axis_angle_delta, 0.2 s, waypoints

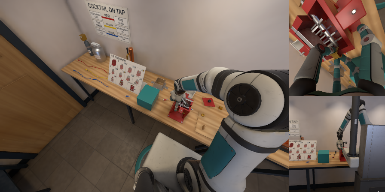R 493 199 161, 23 -8 -97, 1 100 -8, 15, tips 0 -19 146, 84 -26 147, 7 12 144, -8 12 144, -82 -26 148. Base. Camera 3 223 840, 48 28 -83, 50 -87 0

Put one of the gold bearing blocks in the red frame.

position: 0.0 0.0 -0.6; rotation: 0.63 -0.73 -0.26 0.1; gripper: 0.1; thumb: 0.0 2.0 -1.2; index: 0.0 0.0 0.0; middle: 0.0 -1.5 -0.7; ring: 0.0 -1.6 -0.7; little: 0.0 0.0 0.0
base: 0.0 -0.1 0.0
